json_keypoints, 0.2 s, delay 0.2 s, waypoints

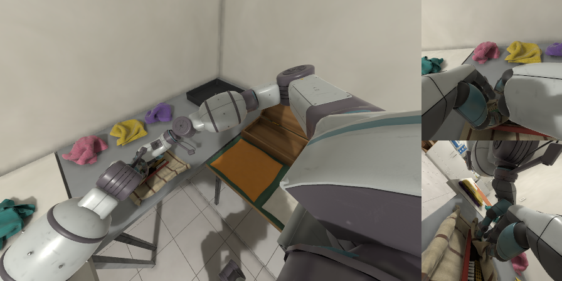R 635 -88 867, 39 38 -84, 4 90 43, 0, tips 21 47 154, 30 63 155, 6 59 154. L 634 -38 851, 18 -31 -93, -88 -48 0, 36, tips 21 -30 154, 30 -86 155, 6 -86 154. Base. Head -45 48. Camera 186 -56 1408, 47 -47 -74, -71 -71 0
{"right": {"points": [588.1, -133.3, 967.8, 634.9, -96.9, 863.0, 635.6, -78.8, 871.6], "thumb": [20.8, 46.6, 153.9], "index": [30.1, 62.8, 155.0], "middle": [6.4, 59.5, 154.0]}, "left": {"points": [612.8, -0.2, 963.3, 609.5, -51.3, 851.3, 658.6, -24.4, 851.5], "thumb": [21.3, -29.5, 153.6], "index": [30.1, -86.1, 154.7], "middle": [5.9, -85.8, 154.4]}, "base": [0.0, 0.0, 0.000], "head": [-0.784, 0.839]}

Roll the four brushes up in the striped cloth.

{"right": {"points": [589.3, -134.2, 968.0, 635.6, -97.4, 863.1, 636.2, -79.4, 871.6], "thumb": [23.8, 68.6, 146.0], "index": [28.9, 48.1, 149.3], "middle": [6.7, 54.4, 151.4]}, "left": {"points": [614.3, -1.7, 959.2, 610.8, -52.1, 846.9, 659.3, -25.5, 847.1], "thumb": [21.3, -29.4, 153.6], "index": [30.2, -87.0, 153.8]}, "base": [-0.1, 0.0, 0.000]}
